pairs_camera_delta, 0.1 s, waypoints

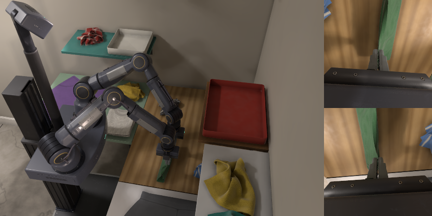R 31 284 1584, 1 71 70, 98 15 -17, 2. L 65 196 1675, 2 72 70, -97 -15 17, 2. Base. Camera 2154, -2 -71 -70

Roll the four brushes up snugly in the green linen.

R: position x=+14 y=+11 z=+6 rotation rx=-0.8 ry=+1.7 rz=-1.8 grip=+2 | L: position x=+14 y=+10 z=+5 rotation rx=-0.2 ry=+0.4 rz=-0.6 grip=+2 | base forward=+0 left=+0 turn_left=+0.0
